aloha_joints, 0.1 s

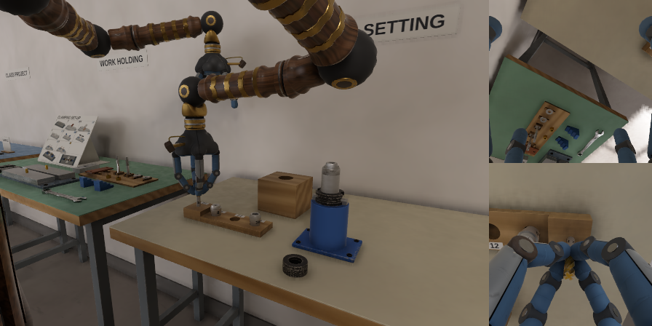R joints 7 70 -102 108 67 -86 43, 442 157 82, 0 0 -100, 48 88 0, 5, tips 0 -13 177, 12 0 176, 0 12 176, -13 0 176. L joints 59 86 -81 104 88 -100 135, 671 345 329, 0 0 -100, 0 -100 0, 195, tips 0 110 179, 110 0 179, 0 -110 179, -110 0 179. Torso joints 397. Camera -45 -514 336, 70 68 -21, 70 -72 -1
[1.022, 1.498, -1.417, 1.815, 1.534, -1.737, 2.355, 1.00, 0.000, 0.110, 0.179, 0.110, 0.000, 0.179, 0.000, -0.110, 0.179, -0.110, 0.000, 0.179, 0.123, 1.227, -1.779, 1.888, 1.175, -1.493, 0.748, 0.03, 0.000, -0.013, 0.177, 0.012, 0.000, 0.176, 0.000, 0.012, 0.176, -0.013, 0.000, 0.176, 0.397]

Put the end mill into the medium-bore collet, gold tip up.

[1.022, 1.498, -1.417, 1.815, 1.534, -1.737, 2.355, 1.00, 0.000, 0.110, 0.179, 0.110, 0.000, 0.179, 0.000, -0.110, 0.179, -0.110, 0.000, 0.179, 0.123, 1.232, -1.772, 1.894, 1.181, -1.499, 0.751, 0.00, 0.000, 0.005, 0.165, -0.014, 0.000, 0.158, 0.000, -0.014, 0.157, 0.013, 0.000, 0.157, 0.397]
